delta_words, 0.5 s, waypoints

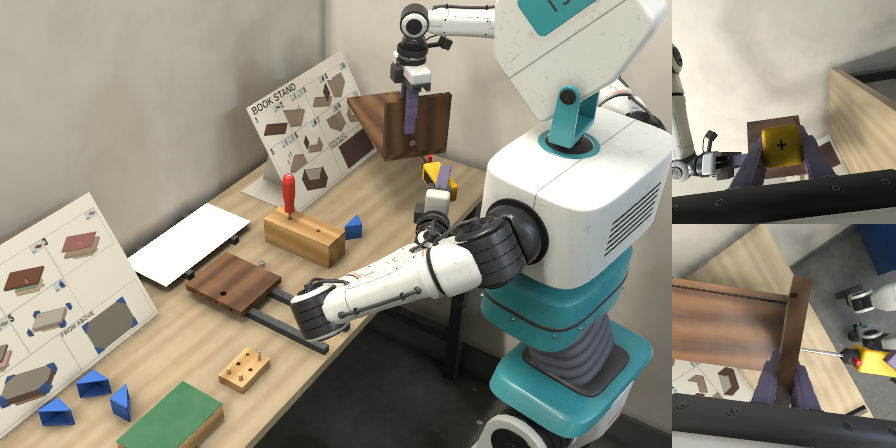R 171 885 1597, 0 100 0, 27 0 -96, 16. L 243 928 1430, 23 0 97, 0 100 0, 42. Base. Camera 1947, 0 59 81, 100 0 0

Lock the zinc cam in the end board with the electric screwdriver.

R up 3 tipaway 1 close 16 L left 2 up 1 away 5 tipaway 0 close 10 B500500500
